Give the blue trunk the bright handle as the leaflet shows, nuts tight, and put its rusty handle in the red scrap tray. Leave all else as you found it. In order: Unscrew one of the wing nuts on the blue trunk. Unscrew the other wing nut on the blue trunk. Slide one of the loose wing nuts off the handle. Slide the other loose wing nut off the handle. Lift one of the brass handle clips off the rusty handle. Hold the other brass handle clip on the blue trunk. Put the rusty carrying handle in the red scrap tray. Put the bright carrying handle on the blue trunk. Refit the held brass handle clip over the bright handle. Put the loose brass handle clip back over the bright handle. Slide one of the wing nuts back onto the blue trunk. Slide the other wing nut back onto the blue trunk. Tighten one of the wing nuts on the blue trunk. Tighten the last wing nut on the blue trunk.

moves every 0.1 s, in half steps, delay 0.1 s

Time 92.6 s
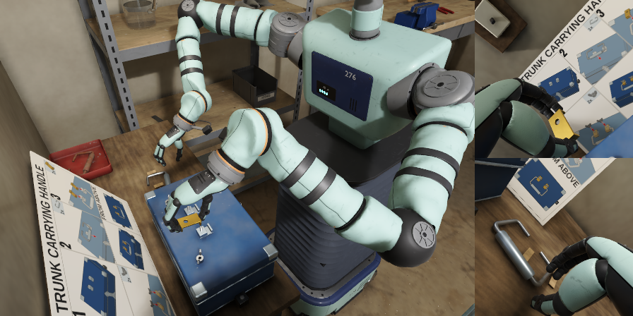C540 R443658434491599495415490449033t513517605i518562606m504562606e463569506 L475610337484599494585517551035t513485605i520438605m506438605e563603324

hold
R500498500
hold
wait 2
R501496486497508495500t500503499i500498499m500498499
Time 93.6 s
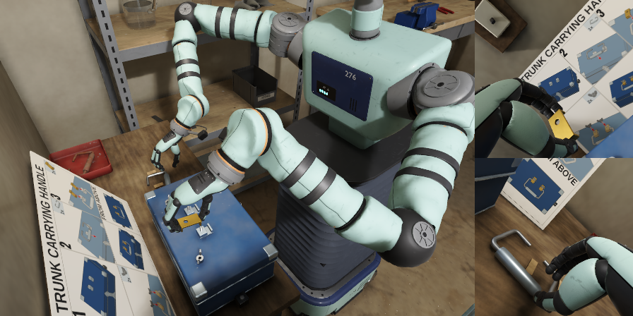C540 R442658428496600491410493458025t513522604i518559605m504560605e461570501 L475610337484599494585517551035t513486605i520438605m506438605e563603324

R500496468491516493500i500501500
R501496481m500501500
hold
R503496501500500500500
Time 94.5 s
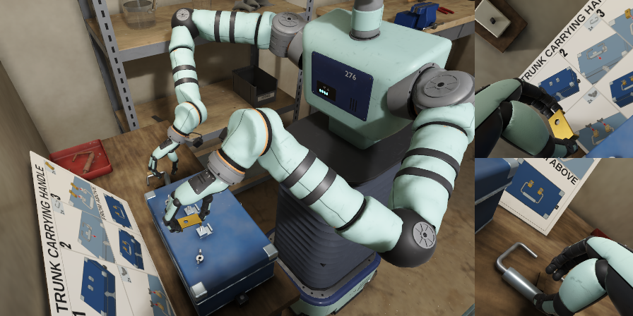C540 R442660421500599487405496469029t512519604i518560605m504560605e460573494 L475610337484599494585517551035t513486605i520438605m506438605e563603324

R503526501
R503524501
R503522501502500499500
R503512501
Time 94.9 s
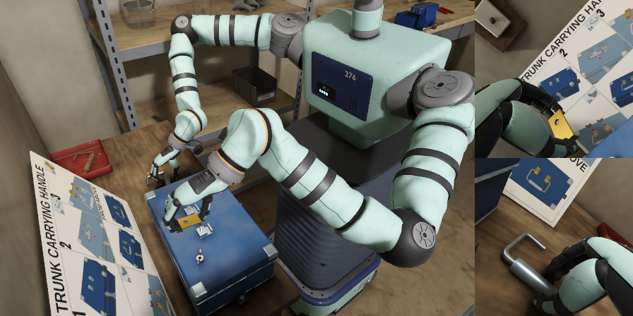C540 R442667421501599487405497469029t512519604i518560605m504560605e459576492 L475610337484599494585517551035t513486605i520438605m506438605e563603324

R503502501
Rt500503500i500498500m500499501
Rt500505500i500496500m500497501
hold
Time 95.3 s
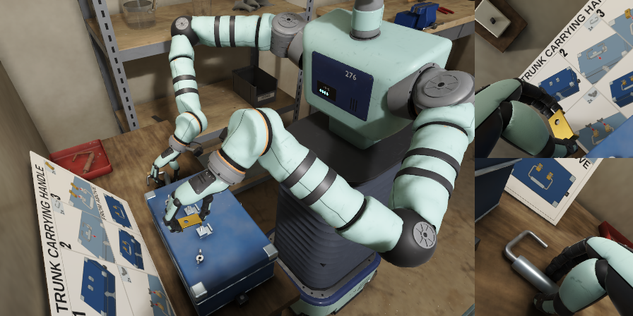C540 R442667421501599488405498469028t512519604i518559605m504560604e459577491 L475610337484599494585517551035t513486605i520438605m506438605e563603324

Rt500504500i500496500m500496500
Rt500503500i500496500m500496500
Rt500503500i500496500
Rt500503500i500496500m500496500
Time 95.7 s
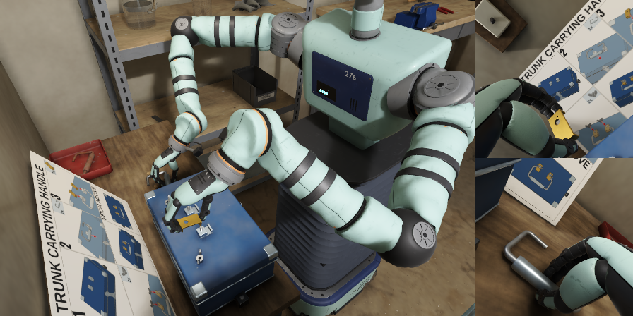C540 R442667421501599488405497469018t513525604i518554605m504558605e459577491 L475610337484599494585517551035t513486605i520438605m506438605e563603324

Rt500503500i500501500m500496501
Rt500498500i500501500m500497501
hold
Rt500505499i500495499m500500499
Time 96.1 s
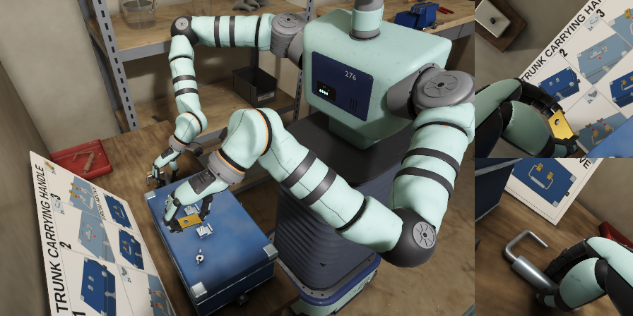C540 R442667421501599488405498469017t513525604i518554605m504554605e459577491 L475610337484599494585517551035t513486605i520438605m506438605e563603324

Rt501512497i500491498m500499499
R501496502t501516495i500489497m500497499
R501486502
R503476501m500496499
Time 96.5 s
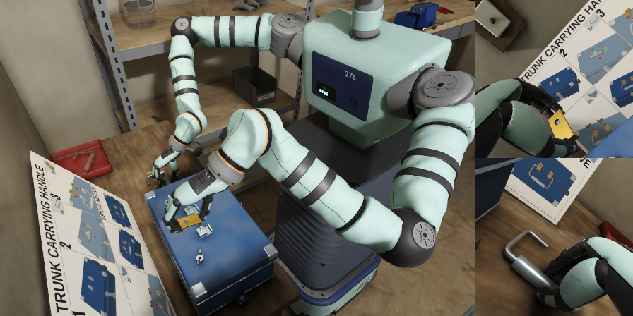C540 R442668421502599488405498469013t513527604i518552605m504553604e459577491 L475610337484599494585517551035t513486605i520438605m506438605e563603324

R503466501498500501500t502513496
R503458501496500505500m500495498
R503446501493498511500
R505434501490496518500e506474526
